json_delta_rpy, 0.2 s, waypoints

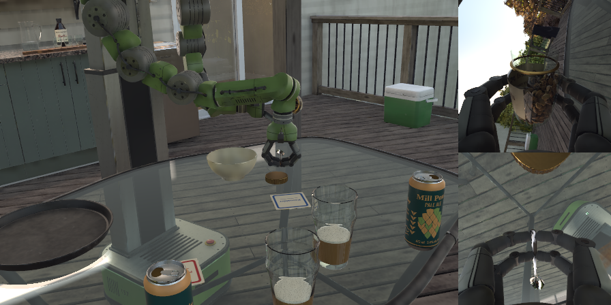R 561 28 -3, -8 2 -100, -86 -51 6, 5, tips 18 -12 128, 18 9 129, -18 9 130, -18 -9 130. L 498 197 151, 81 59 -5, 11 -22 -97, 66, tips 19 41 146, 18 -41 146, -18 -42 146, -18 40 146. Camera 1283 -1107 518, -60 73 -33, 78 62 -5

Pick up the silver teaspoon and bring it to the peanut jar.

{"right": {"position": {"x": -2.7, "y": -1.7, "z": -0.8}, "rotation": {"roll": 0.0, "pitch": 0.8, "yaw": 0.0}, "grip": 0.02, "thumb": {"thumb_x": 0.0, "thumb_y": -0.4, "thumb_z": 1.6}, "index": {"index_x": 0.0, "index_y": -2.3, "index_z": -0.5}, "middle": {"middle_x": 0.0, "middle_y": -4.4, "middle_z": -1.8}, "ring": {"ring_x": 0.0, "ring_y": 5.3, "ring_z": -2.5}}, "left": {"position": {"x": 0.3, "y": 0.0, "z": 0.5}, "grip": 0.41, "thumb": {"thumb_x": -0.1, "thumb_y": -38.9, "thumb_z": -12.0}, "index": {"index_x": 0.0, "index_y": 50.9, "index_z": -18.9}, "middle": {"middle_x": 0.0, "middle_y": 51.9, "middle_z": -19.0}, "ring": {"ring_x": 0.0, "ring_y": -49.9, "ring_z": -18.0}}}
